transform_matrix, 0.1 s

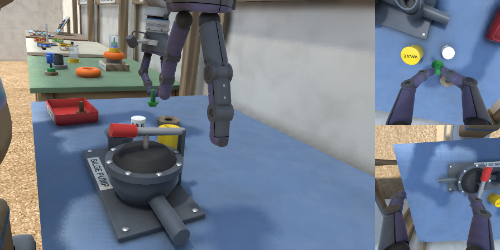R 334 -227 221, 0 0 -100, 0 100 0, 126, tips 0 -74 146, 0 74 147. L 428 192 132, 0 0 -100, -44 90 0, 7, tips 0 13 145, 0 -11 146. Base. Camera 211 -495 305, 40 85 -34, 91 -39 10
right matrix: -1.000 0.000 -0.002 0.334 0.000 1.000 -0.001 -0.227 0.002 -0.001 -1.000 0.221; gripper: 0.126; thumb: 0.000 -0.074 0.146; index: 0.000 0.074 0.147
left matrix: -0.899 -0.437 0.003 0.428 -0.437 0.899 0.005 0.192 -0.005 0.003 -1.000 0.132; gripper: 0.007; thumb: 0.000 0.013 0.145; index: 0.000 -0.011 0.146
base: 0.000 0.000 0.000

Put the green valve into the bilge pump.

right matrix: -1.000 0.000 -0.001 0.334 0.000 1.000 -0.002 -0.227 0.001 -0.002 -1.000 0.221
left matrix: -0.900 -0.436 -0.006 0.391 -0.437 0.900 0.000 0.155 0.006 0.003 -1.000 0.144; gripper: 0.000; thumb: 0.000 0.003 0.141; index: 0.000 0.003 0.139
